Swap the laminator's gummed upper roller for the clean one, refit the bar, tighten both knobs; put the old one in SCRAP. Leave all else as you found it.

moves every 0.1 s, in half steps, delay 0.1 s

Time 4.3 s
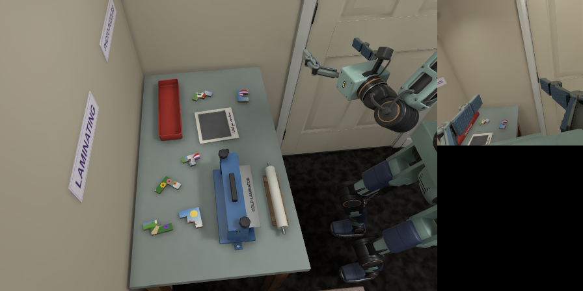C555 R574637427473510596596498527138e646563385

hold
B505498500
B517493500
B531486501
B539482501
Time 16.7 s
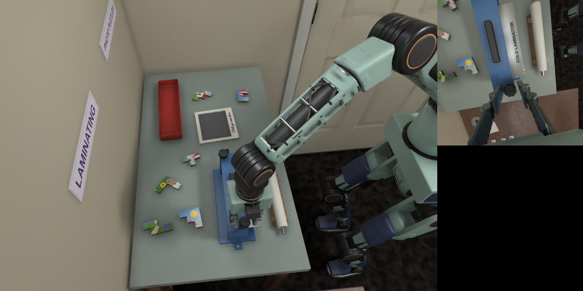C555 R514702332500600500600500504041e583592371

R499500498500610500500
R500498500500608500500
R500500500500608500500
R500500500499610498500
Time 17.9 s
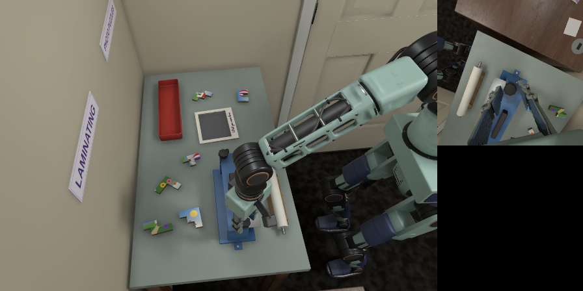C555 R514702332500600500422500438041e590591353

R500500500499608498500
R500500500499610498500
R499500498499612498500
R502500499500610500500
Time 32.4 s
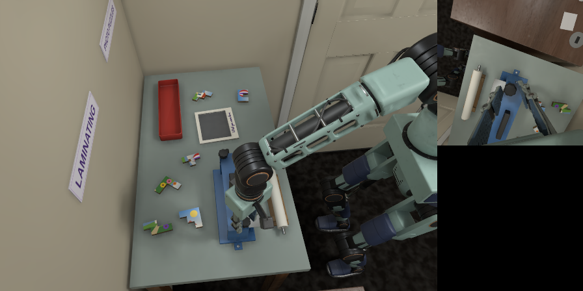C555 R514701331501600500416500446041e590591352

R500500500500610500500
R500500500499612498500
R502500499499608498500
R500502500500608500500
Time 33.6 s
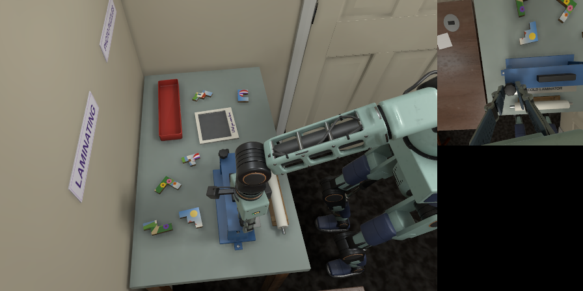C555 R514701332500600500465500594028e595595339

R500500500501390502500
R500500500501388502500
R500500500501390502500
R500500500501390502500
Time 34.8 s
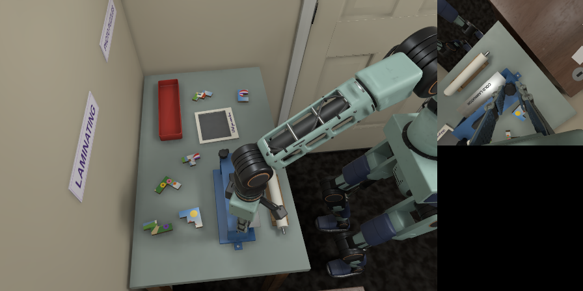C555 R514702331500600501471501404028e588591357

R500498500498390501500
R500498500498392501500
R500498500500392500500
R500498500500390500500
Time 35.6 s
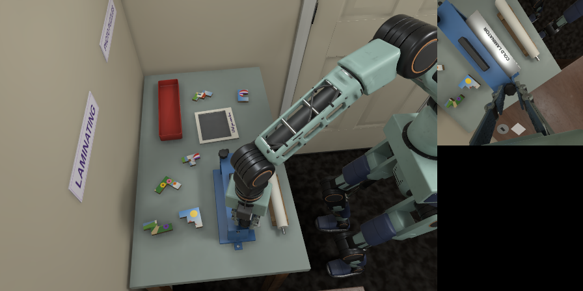C555 R514701331500600500598500480028e584592369

R500500500501390502500
R498498501501390502500
R498498501501392502500
R500498500500390500500
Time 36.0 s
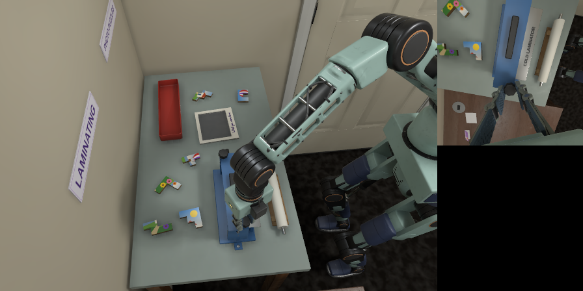C555 R514701331500600500580500559028e581594375

R500500500500392500500
R500500500500390500500
R500498500500390500500
R498498501500390500500
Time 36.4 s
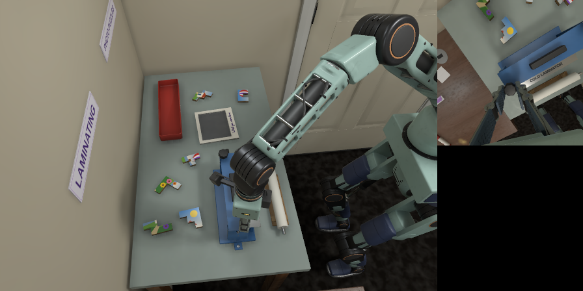C555 R514701331500600500510500599028e579596380

R498500501500400500500
R500500500501438502500
R500500500
R500500500500496500500
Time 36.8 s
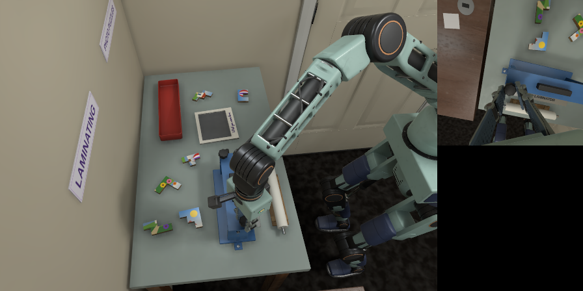C555 R514701331500600500444500583028e577599385

hold
hold
R500486500
R502474499500504500500
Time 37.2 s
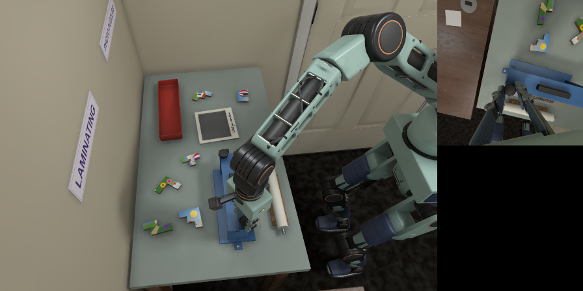C555 R514701331500600500443500582028e576599385

R508466494500520500500
R517472489500540500500
R525490483500566500500
R532510478500588500500
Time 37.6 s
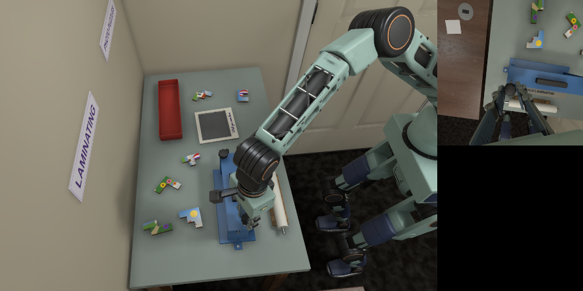C555 R516695330500600500457500590028e579595384

R531526476499602498500
R529532477499608498500
R526536480500610500500
R525536483500610500500
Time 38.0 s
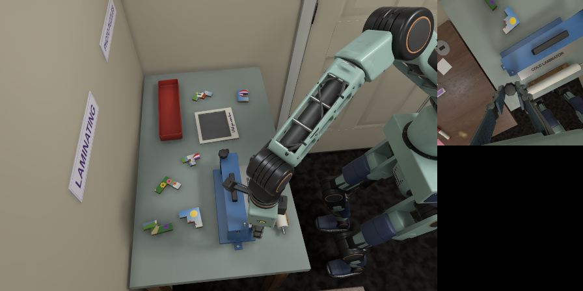C555 R522699325500600500529500596028e583591377

R523536484498608501500
R522540484498608501500
R522540484499608498500
R520542485499612498500
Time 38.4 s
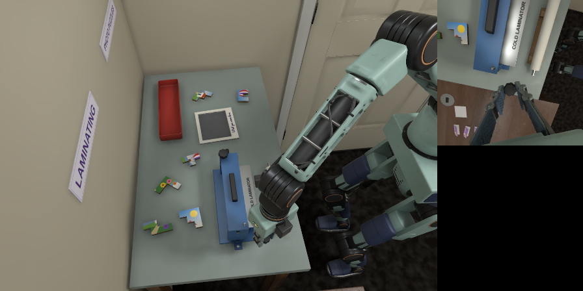C555 R528708321500600500590500544028e586589368

R516542487500610500500
R516544487500608500500
R513546490500590500500
R510546494500574500500
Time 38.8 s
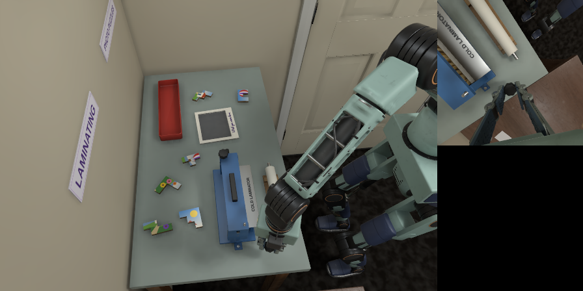C555 R532717318500600500593500463028e587591359

R507540495500548500500
R503534497500524500500
R500528500
R500520500
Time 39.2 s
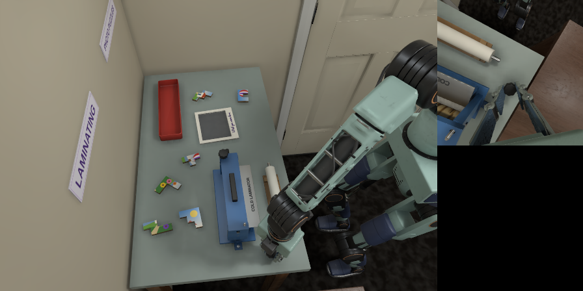C555 R533726317500600501571500430028e587595353

R500510500498500501500
hold
hold
R499502498500500500518
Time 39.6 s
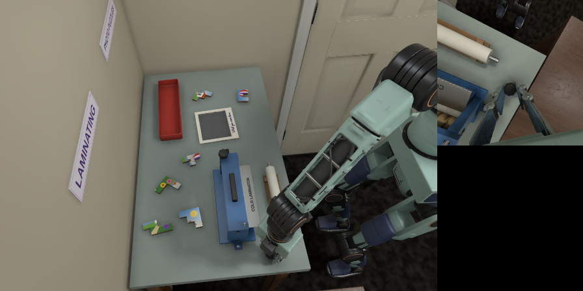C555 R533729317500600500571500429028e586596352

R499500498
R500500500
hold
hold
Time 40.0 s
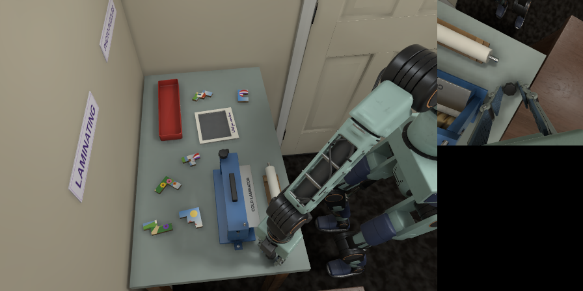C555 R533729317500600500571500429046e586596352

hold
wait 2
R500486500
R500470500
R499452503500504500500
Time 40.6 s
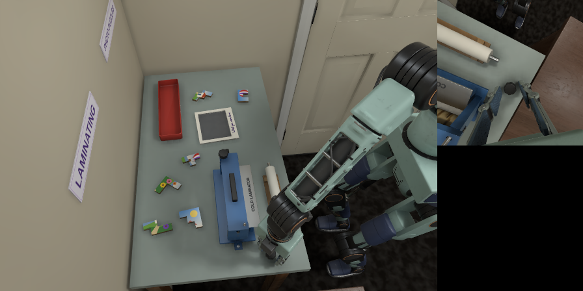C555 R533726317500600500571500429046e586595353

R499440507500512500509
R495434515500530500500
R490438524501548497500
R485442530499570498500
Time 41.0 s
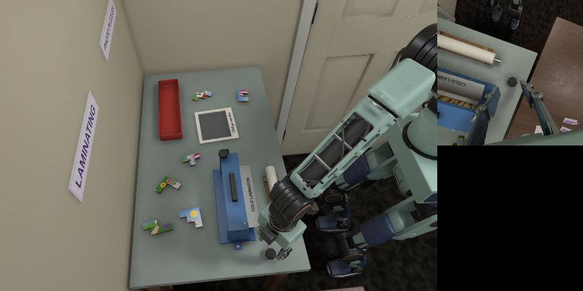C555 R532713320499600500558500418055e591588355

R481446538499588498500
R480452545499600498500
R477460549499604498500
R476464551499606498500
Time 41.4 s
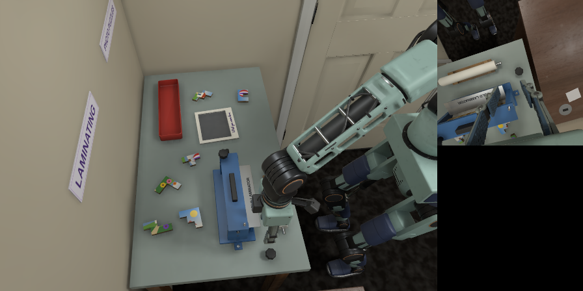C555 R528702329500600500493500400055e596583357

R476468556502608499500
R473474559502608499500
R471476560499608498500
R472480562499608498500
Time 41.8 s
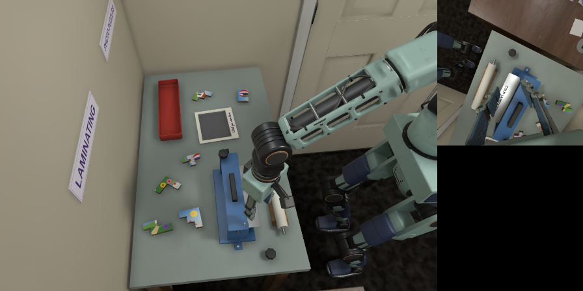C555 R522695341500600500422500437055e598582357

R472484562500608500500e494510490
R472488562500608500500
R471490560500606500500
R470492563501606497500
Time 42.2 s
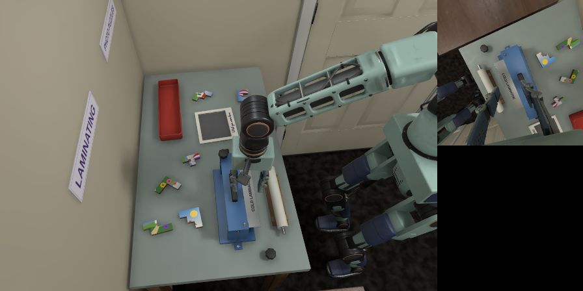C555 R516691355500600499401500515055e597583356

R469494565501608497500
R469496565500608500500
R471498564500608500500
R471502564500606500500
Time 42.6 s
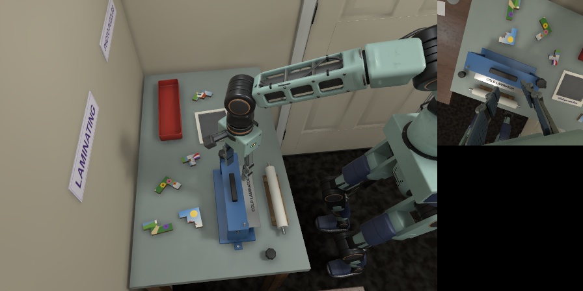C555 R510690369500600500444500583055e592588355

R471508564500600500500
R472512562500582500500
R472516557500562500500
R478524546500542500500
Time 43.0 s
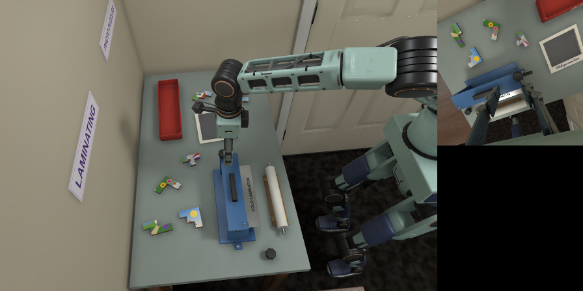C555 R503692383500600500509500600055e585595357

R486530530500522500500
R495532513500510500500
R497532503
R500528500
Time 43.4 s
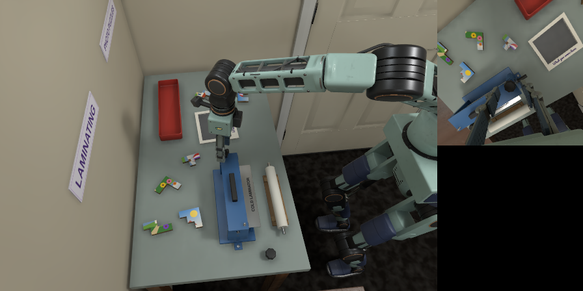C555 R501698388500600499525500597055e580600359

R500522500
hold
hold
R501500497
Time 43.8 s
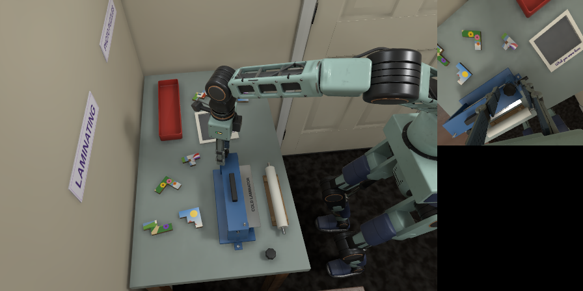C555 R501702388500600500525500597055e579602359

hold
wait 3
R499502498500500500461
hold
hold
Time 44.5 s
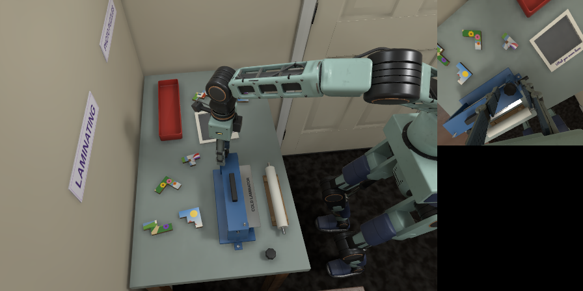C555 R501702388500600500525500597055e579602359

hold
hold
hold
R500500500500492500500
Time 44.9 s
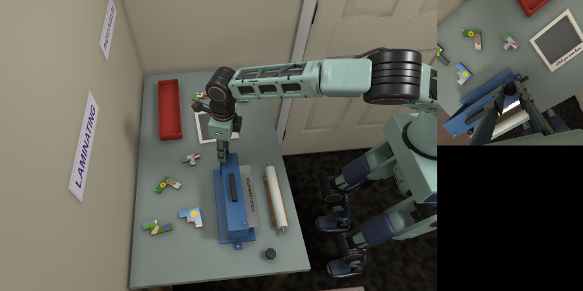C555 R501702388500600500525500597028e579602359

R500500500501454502500
R500500500501412502500
R499500498501394502500
R499500498501390502500
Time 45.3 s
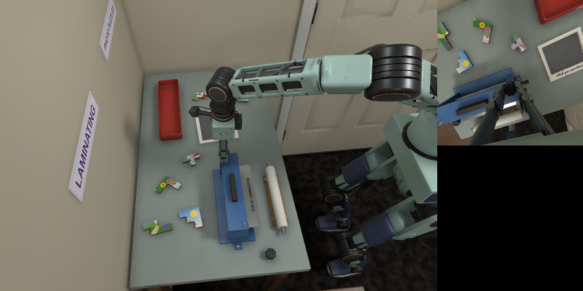C555 R501702388500600500491500600028e579601361

R499500498501390502500
R499498498501390502500
R499498498502392504500
R499498498502390504500
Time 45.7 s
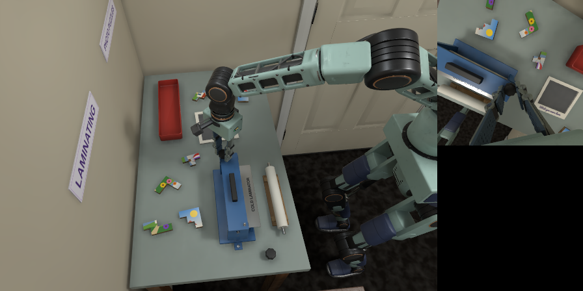C555 R501703388501600500420501560028e579598367

R499498498501390502500
R499498498501392502500
R501498497499390503500
R501498497499388503500
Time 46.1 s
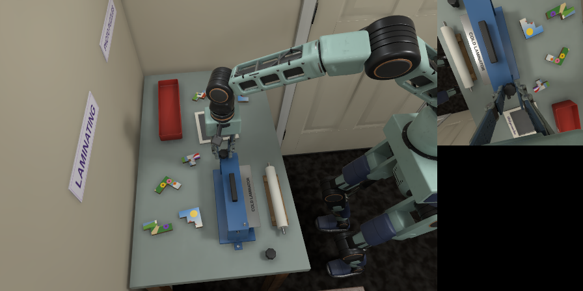C555 R501703388501600500402501482027e580596373

R501498497499388503500
R501498497499392503500
R501498497499390503500
R501498497499392503500
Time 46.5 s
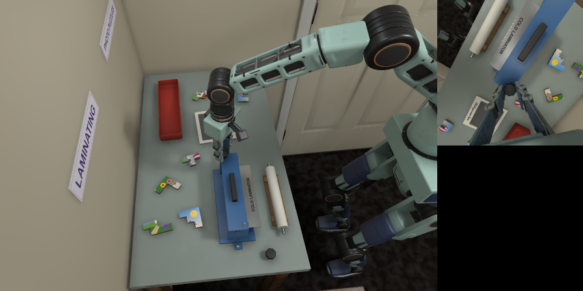C555 R501703388501600501448501414027e580594379

R501498497499388503500
R502498499498388501500e501496523
R500498500500390500500
R500498500500390500500
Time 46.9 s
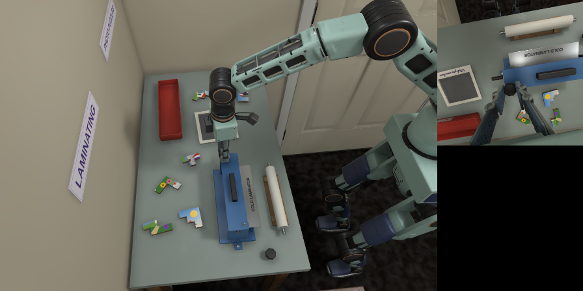C555 R501703388500600500528500404027e581594385

R500498500500392500500
R500498500501388502500
R500498500501390502500
R500498500501390502500
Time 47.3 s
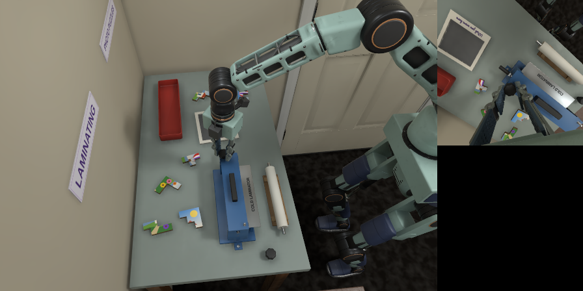C555 R501703388500600500590500456027e580594391

R500498500501392502500
R500498500501392502500
R500498500501390502500
R500498500501392502500
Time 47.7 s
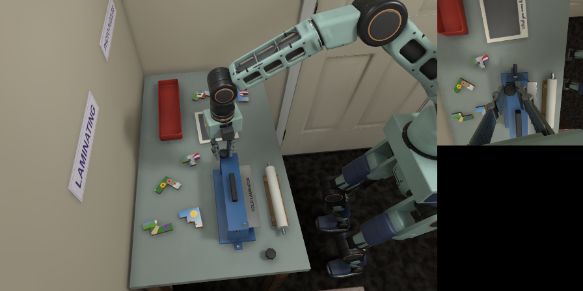C555 R501703388501600500593499538027e580595397

R500498500501392502500
R500498500501392502500
R500498500501388502500
R500498500500398500500
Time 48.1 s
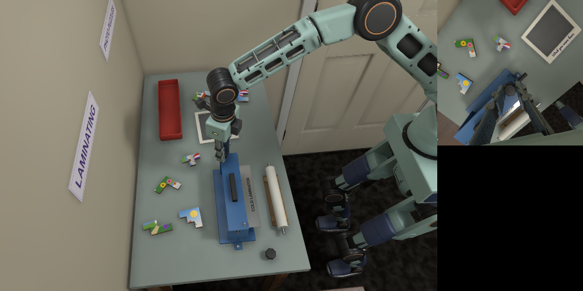C555 R501703388500600500534499594027e580597403

R500498500500436500500
R499498498500478500500
hold
hold
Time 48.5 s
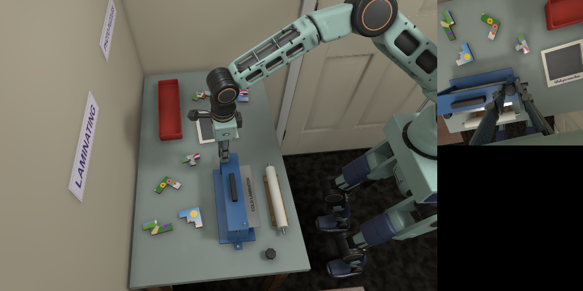C555 R501703388500600500486500599027e580599407

R499500498500504500513
R500500500500512500500
R499500498500548500500
R500502500500588500500
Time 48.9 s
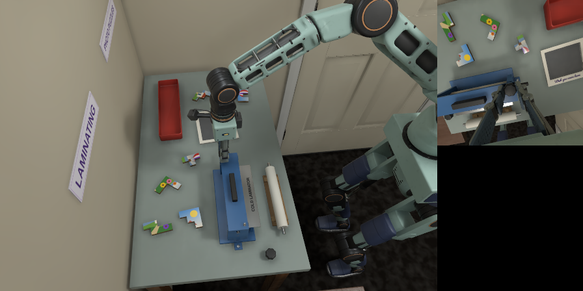C555 R501702387500600500489500599033e580599407

R500500500498606501500
R503500501498610501500
R501500502500610500500
R500500500499608498500
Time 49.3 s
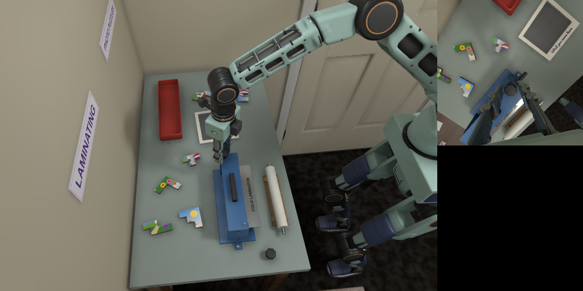C555 R501703387500600500560501580041e581596401

R499498498499610498500
R500500500500608500500
R500500500500610500500
R500500500500610500500
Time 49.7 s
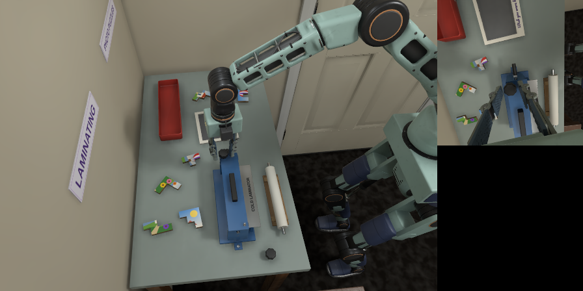C555 R501702388500600500600500510041e581594395

R500500500500610500500
R500500500497608499500
R500500500497608499500
R500500500499608498500
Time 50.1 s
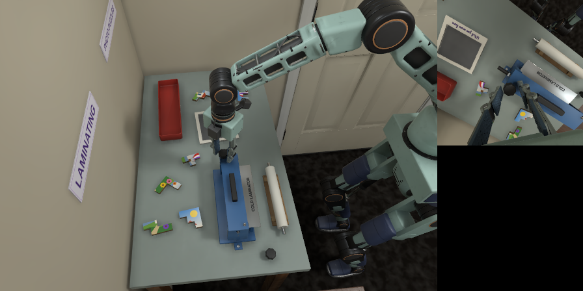C555 R501703388500600500573500432041e581594389

R502500499500608500500
R500500500500608500500
R500498500499610498500
R500500500499608498500
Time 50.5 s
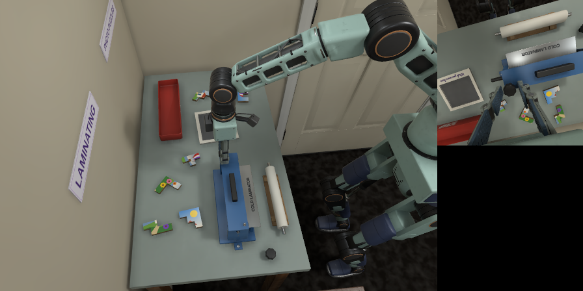C555 R501702388500600500499500400041e581593383

R500502500500608500500
R500500500500608500500
R500500500497608499500
R500500500497608499500
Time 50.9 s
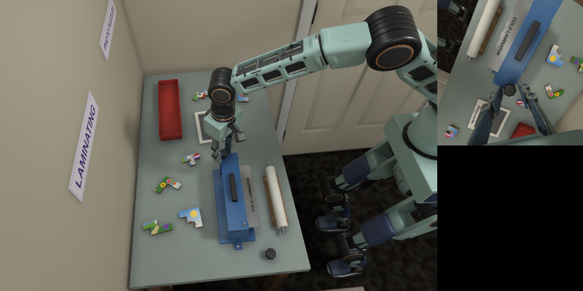C555 R501702388500600500425500434041e580594376

R501500502499608498500
R500500500500608500500
R500500500500610500500
R502500499499610498500
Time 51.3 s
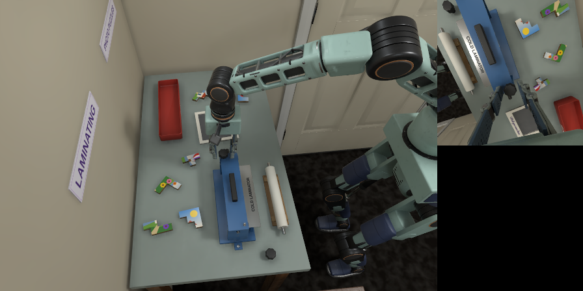C555 R501702388500600500401500510041e580596371

R500500500499608498500
R498502501499608498500
R500500500499610498500
R500500500499610498500
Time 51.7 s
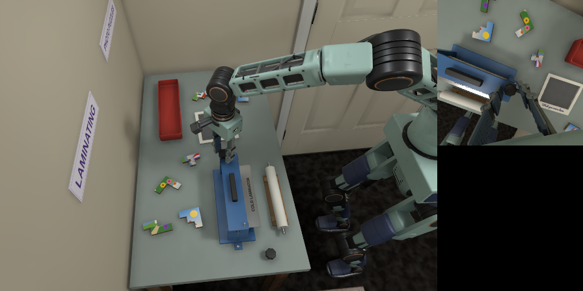C555 R501702388500600500441500581041e579598365

R500502500500608500500
R500500500500602500476e498518470
R502500499499560498500
R500500500500512500500
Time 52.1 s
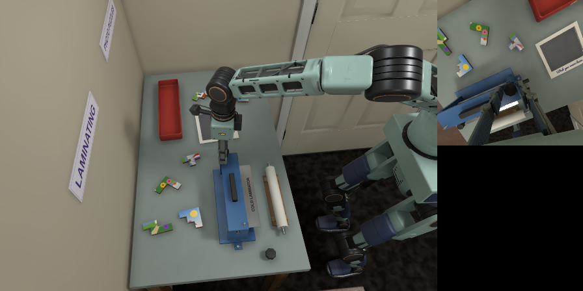C555 R501702388500600500518500598040e579602359

R499500503500454500500
R499500498501410502500
R499500498501392502500
R499500498501390502500
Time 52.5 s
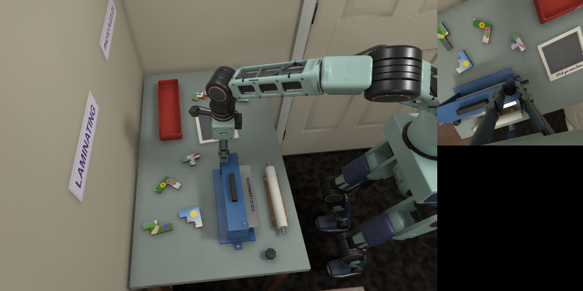C555 R501702388500600500491500600028e579601361

R499500498501388502500
R499500498501388502500
R499500498502390504500
R499500498502392504500
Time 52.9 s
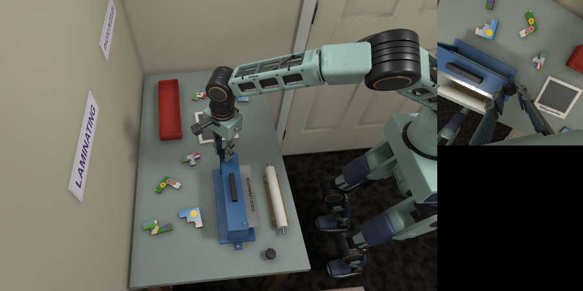C555 R501702388501600500420501560028e579598367

R499500498501388502500
R499498498499390503500
R499498498499390503500
R499498498499390503500
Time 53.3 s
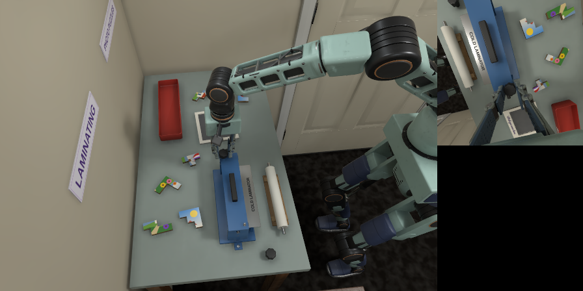C555 R501702388501600500402501482027e580596373

R499498498499390503500
R499498498499390503500
R499498498499392503500
R499498498499390503500
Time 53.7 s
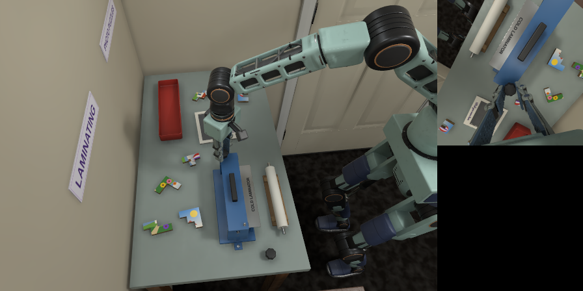C555 R501702388501600501448501415027e580594379

R500498500498388501500
R500498500500390500500
R500498500501390502500
R500498500501390502500
